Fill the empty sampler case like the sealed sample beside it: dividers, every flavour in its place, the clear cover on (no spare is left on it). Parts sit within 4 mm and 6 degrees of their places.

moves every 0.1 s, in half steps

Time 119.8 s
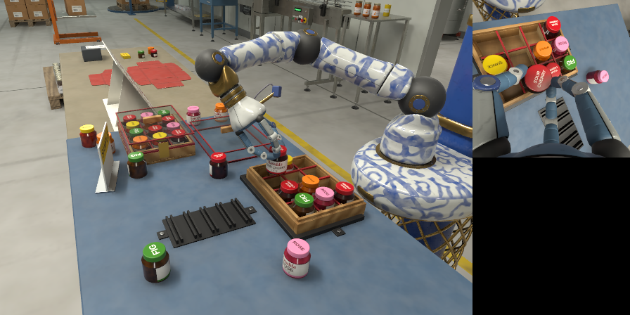C530 R529600432561575475463499407025t500451646i505503646m494503646e553553499

R529498510501432499500e487462434
R527496509501432499500e494450429
R526496507501432499500e500450432
R524496506501432499500e507448433
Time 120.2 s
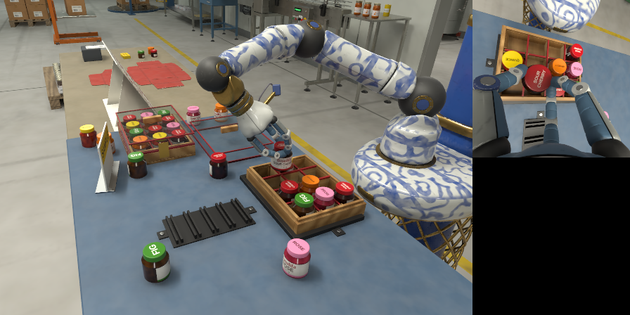C530 R535600435566575508513499401025t500451646i505503646m494503646e552544485

R523496507503432500500e513446436
R523496507501434501500e521442441
R524498506500434500500e529438445
R526496507500434500500e536438446
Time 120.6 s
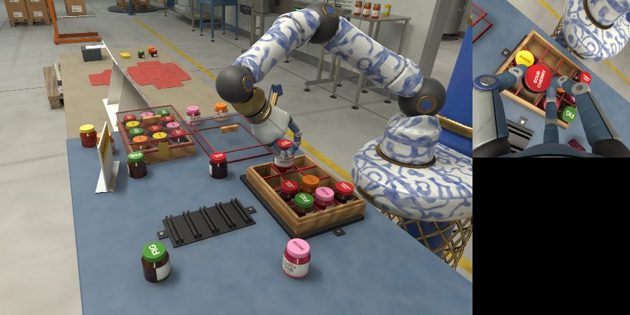C530 R540600437554575539558500419025t500451646i505503646m494503646e557532473

R526496507501432501500e542438451
R526496507501432501500e540448468
R524498509500434500500
R526498510500434500500
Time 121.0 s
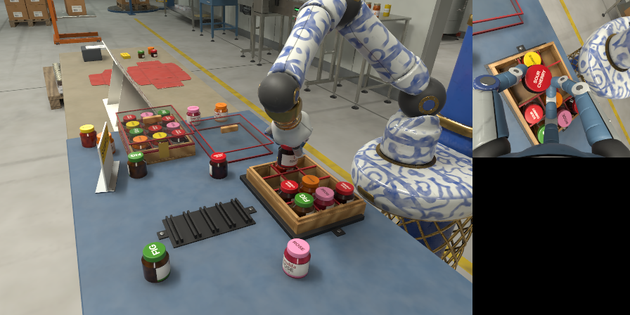C530 R544600439529575560590500457025t500451646i505503646m494503646e565521466

R526498510500434500500
R527498509500434500500
R526500510500436500500
R527504511500438500500e538468515
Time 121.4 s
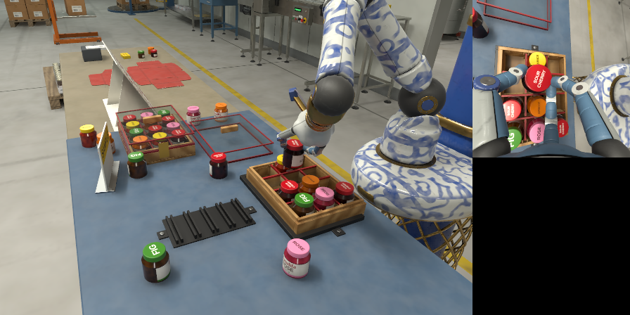C530 R549600442496574567600501505025t500451646i505503646m494503646e573513467

R524510509500444500500
R514522505500464500500
R504532501
R500528500
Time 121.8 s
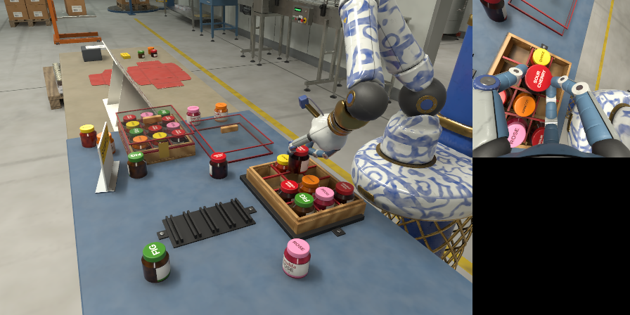C530 R552604443478574563595501533025t500451646i505503646m494503646e576510469

R500516500
hold
hold
hold
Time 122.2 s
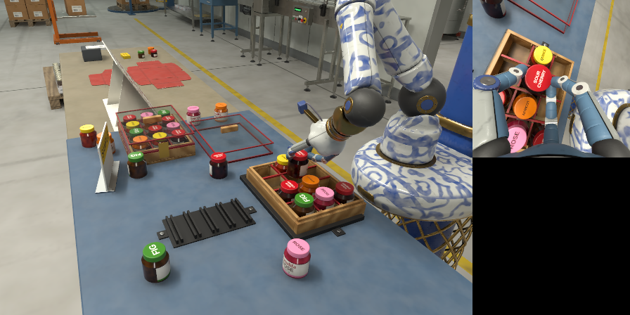C530 R552607443478574563595501532025t500451646i505503646m494503646e574512468

R501510501499500499500
R502522504497502497500
R500532503
R500534500
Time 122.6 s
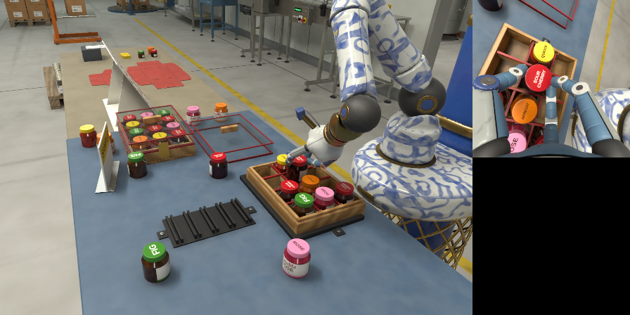C530 R552612444480575563595500531025t500451646i505503646m494503646e572514468

R501536499
R500532500
R500522500
R500512500
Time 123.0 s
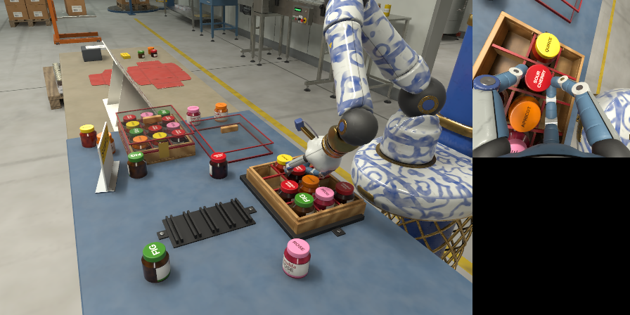C530 R552618444480575563595500531025t500451646i505503646m494503646e567518466

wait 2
Rt500515498i484490489m515491490
R500498500t500505500i494497497m505497497
Rt500499500i501500500m499500500
R500496500t500499500i501501500m499501500
R500492500t500499500i502501500m499501500e502500507
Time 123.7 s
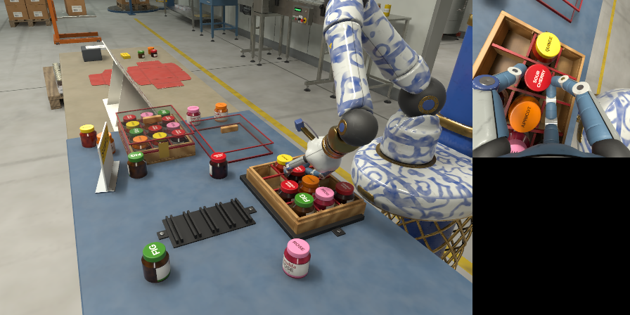C530 R552618444480575563595500531029t500448647i507504647m493504646e567518466

R500486500t500498500m499501499
R500468500t500495500i506503500m494503500
R498446490499502499500t500489499i515509499m484509500
R490438458487510496500t500486500i524514500m475514501
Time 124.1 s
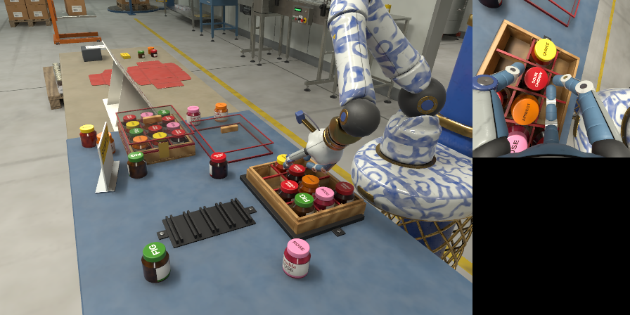C530 R552613443480575562595500531036t500445647i510506647m490506646e571514468

R480440424478518494500t500488500i528516500m472516501
R471458401471524493500t500494500i524513500m478513500e482514487
R470476391467528494500t500500499i515508500e468528479
R469490388466528496500t500503500e465534470
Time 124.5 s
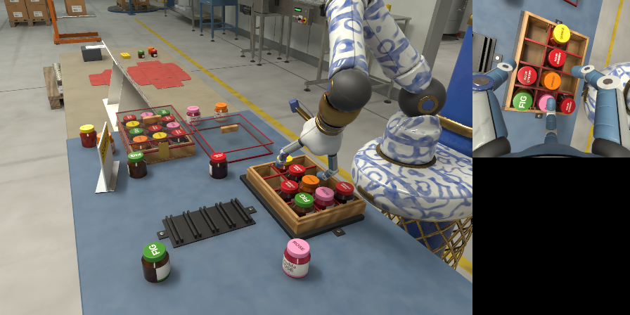C530 R547602423493587548599500515090t500432646i540523647m460523647e570516466

R469496385466528499500t500504500e467534468
R469500385466528502500t500504501e470534465
R471502387465528503500t500505500
R472506385463528505500t500505500
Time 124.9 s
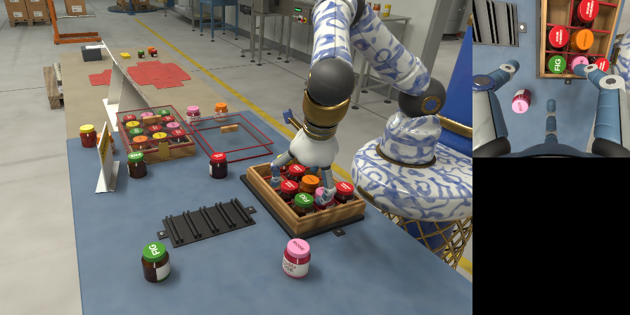C530 R542601401501596529600500497091t500437647i542524647m458524646e563523458

R472508385465528506500t500505500
R474516395466526507500t500504500
R479526410472522507500t500504500
R488534445482512505500t500505500
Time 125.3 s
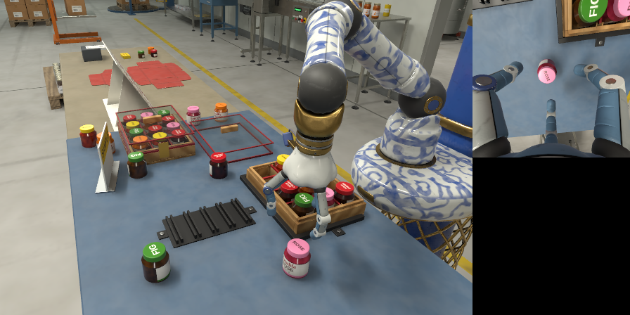C530 R536604378501600505597500477087t500442647i542524647m458524646e560528450

R496540480t500505500
R499532499t500505500
R499518501t500505500
Re493508505
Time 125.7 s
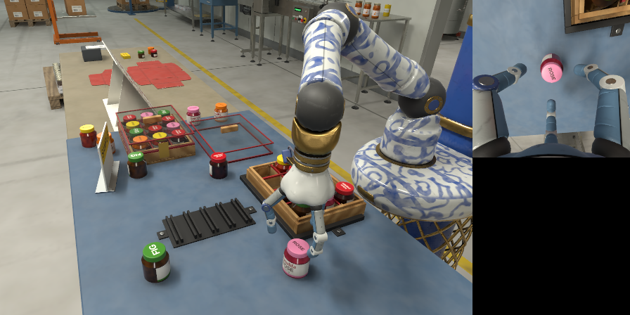C530 R535611373500600500597500474083t500449647i542524647m458524646e559531449

hold
hold
hold
R501518501500502500500t500503500i498499500m502499500
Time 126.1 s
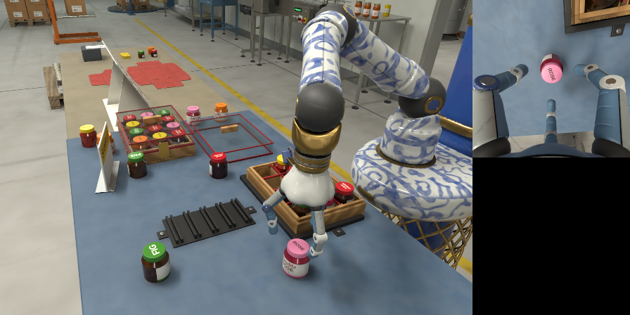C530 R535611373500600500597500474082t500451647i542524647m458524646e558532449

R501534501t500508500i493496500m507496500
R501538501t500512500i490494500m510494500
R503532500t500512500i489494500m510494500
R501520501t500502499i496498499m503498499
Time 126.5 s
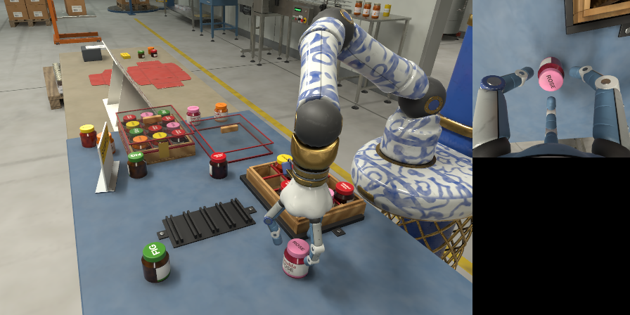C530 R536617373500600500596500473065t500460647i536520647m465520647e557534449

R499510501t500508498i489494497m511494497
R499504501t500503500i497498500m503498500
Rt500506499i493496498m506497499
Rt500499501i502501501m498501502
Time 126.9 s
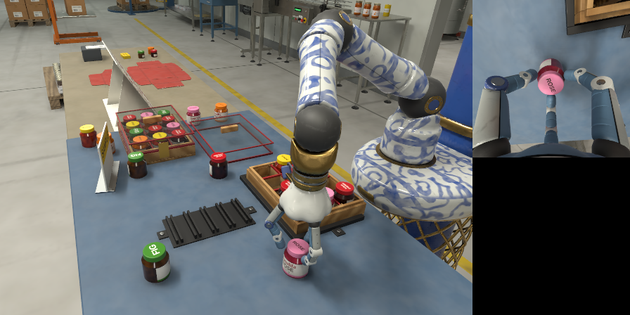C530 R536620373500600500596500473047t500467646i527515645m473516645e557534449

Rt500503499i496498499m504498499
Rt500501501i500500501m500500501
Rt500503501i498499501m503498501
Rt500503501i498499501m502499501
Rt500504500i497498500m503498500
Rt500505500i496498500m504497500
Rt500505500i496498500m504498500
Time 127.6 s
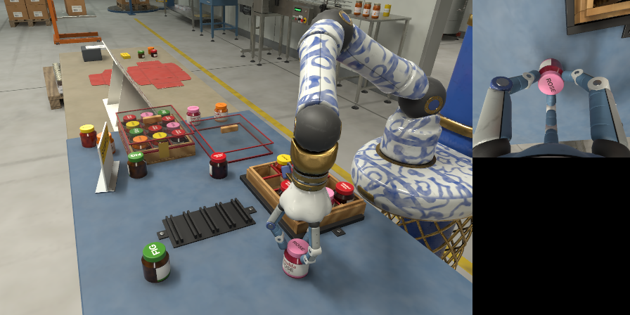C530 R536620373500600500596500473040t500472647i524514647m476514647e557534449

Rt500503499i497498499m504498499
Rt500508496i489494495m511494495
Rt500514494i483490491m518489491
Rt500515494i481489491m519489491
